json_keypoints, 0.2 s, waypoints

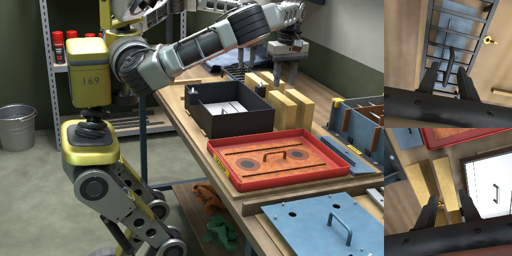R 494 -161 163, 0 0 -100, -100 -1 0, 40. L 541 225 97, 1 0 -100, -100 -2 -1, 35. Base. Camera -150 -1295 601, 27 86 -43, 96 -29 2
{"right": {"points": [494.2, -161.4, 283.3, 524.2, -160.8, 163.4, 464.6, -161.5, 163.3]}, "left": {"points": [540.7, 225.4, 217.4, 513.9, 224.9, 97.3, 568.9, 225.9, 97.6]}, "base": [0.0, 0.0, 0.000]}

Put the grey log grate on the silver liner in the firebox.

{"right": {"points": [494.2, -161.4, 283.4, 524.2, -160.8, 163.4, 464.6, -161.6, 163.3]}, "left": {"points": [540.6, 225.5, 217.9, 531.4, 225.2, 97.8, 551.4, 225.6, 98.0]}, "base": [0.1, 0.0, 0.000]}
